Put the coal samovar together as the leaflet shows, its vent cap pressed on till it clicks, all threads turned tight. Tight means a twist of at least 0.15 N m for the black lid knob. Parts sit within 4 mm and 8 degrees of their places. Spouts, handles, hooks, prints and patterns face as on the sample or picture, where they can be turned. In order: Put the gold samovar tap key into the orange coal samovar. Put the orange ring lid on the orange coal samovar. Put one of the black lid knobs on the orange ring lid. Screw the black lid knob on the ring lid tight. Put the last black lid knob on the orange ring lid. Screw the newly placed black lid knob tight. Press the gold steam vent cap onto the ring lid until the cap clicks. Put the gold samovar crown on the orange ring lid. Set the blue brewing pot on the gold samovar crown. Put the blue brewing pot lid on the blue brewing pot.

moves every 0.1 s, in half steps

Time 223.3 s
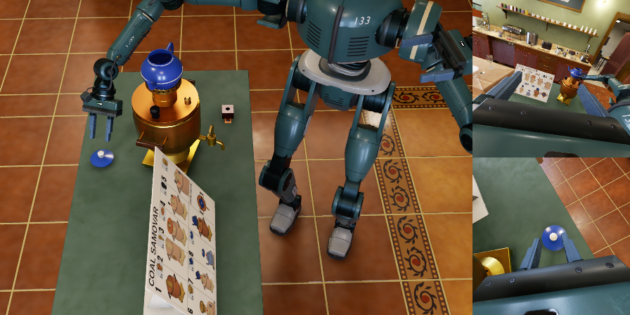C550 R393846561485582445404500526040e449765637 L600727514402507482482497598110e664798520

R498520493
R500508497
R499502499
R500500500
hold
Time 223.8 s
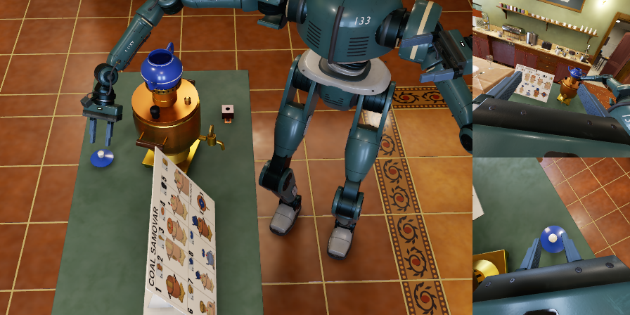C550 R393849560485582444404500526040e449767634 L600727514402507482482497598110e664798520

hold
R499514499
R497528494501500499500
R497542489
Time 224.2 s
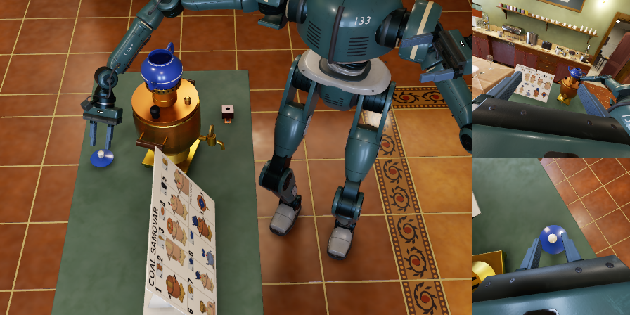C550 R393852559485582445404500526040e449768632 L600727514402507482482497598110e664798520

R495542485
R495534487
R498520493
R500508497
